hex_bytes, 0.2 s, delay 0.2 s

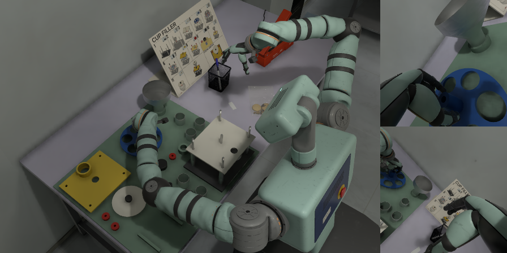R 152 898 1004, 0 100 0, -78 0 62, 81, tips 13 -10 103, 18 89 104, 3 90 105. L -215 1177 923, 0 100 0, 60 0 -80, 26, tips 13 -12 104, 13 -66 105, 5 -36 62. Base. Camera 1993, -1 78 63, 100 1 0

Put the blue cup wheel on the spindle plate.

800800800800800800000800800800800800800800800800800800800800800800D198017EB801801832801800800800800800800
